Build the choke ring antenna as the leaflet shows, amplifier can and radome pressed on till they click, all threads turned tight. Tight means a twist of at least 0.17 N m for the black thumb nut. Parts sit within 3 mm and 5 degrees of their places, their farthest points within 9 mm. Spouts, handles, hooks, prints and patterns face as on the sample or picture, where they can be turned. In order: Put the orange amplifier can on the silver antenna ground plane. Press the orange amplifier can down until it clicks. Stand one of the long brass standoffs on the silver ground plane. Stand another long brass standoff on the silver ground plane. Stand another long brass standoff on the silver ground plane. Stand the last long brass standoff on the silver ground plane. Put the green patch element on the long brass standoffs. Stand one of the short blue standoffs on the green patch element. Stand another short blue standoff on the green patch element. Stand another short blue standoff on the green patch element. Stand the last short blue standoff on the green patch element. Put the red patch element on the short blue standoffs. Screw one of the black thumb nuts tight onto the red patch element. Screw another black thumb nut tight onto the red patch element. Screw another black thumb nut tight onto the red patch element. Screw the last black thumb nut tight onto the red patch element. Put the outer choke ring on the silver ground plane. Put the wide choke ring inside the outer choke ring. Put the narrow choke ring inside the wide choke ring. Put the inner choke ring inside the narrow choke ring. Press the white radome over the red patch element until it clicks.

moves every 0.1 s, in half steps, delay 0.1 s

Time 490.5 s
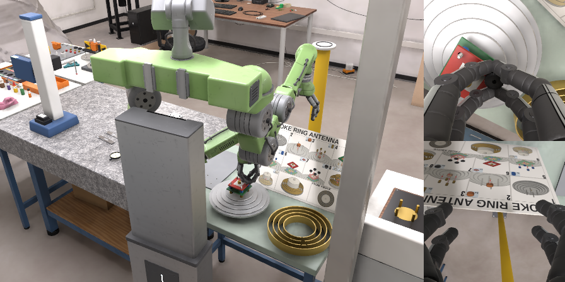C530 R586697646500600500412500547100t518442646i518558647m482558647r482442647e549659583 L529752607500600500599500488000t519502646i518493647m482496646r482505646e458713588

L498498500500574500500r500468478
L498498500500532500500
hold
Lt499484491i500527484m500523486r500474484
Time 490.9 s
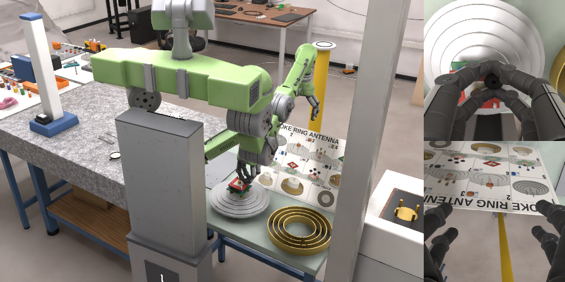C530 R586697646500600500412500547100t518442646i518558647m482558647r482442647e549659583 L529752607500600500579500438000t519501645i518494646m482497645r482504646e459715588

Lt499486492i500525486m500520488r500477486
L498498500500498500500t499492495i500518490m500513492r500483490
L498498500500488500500t499503500i500504497m500500499r500497497
L498498500500448500500t500511502i500494500m500490502r500507500
L498498500500404500500t500511501i500492500m500489502r500509500
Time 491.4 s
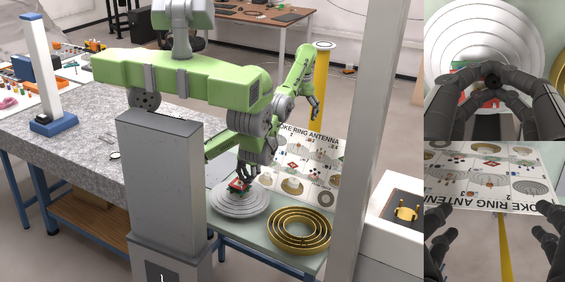C530 R586697646500600500412500547100t518442646i518558647m482558647r482442647e549659583 L529752607500600500580500440000t519502645i518495646m482497644r482505646e459715588

L498498500500380500500t500511502i500490502m500489502r500511502
L496500499500376500500t500504500i500494501r500506501
L496500499500376500500i500498500m500498500r500502500
L496500499500376500500
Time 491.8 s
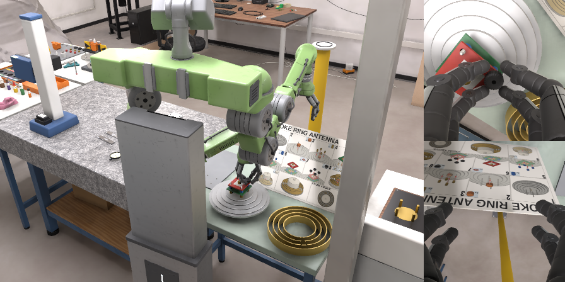C530 R586697646500600500412500547100t518442646i518558647m482558647r482442647e549659583 L529752607500600500599500512011t519514647i518487647m482486647r482514646e458711588

L499498498502376500500i500501500m500501500r500499500
L499498498502376500500
L499498498500376500500
L496500499500376498500
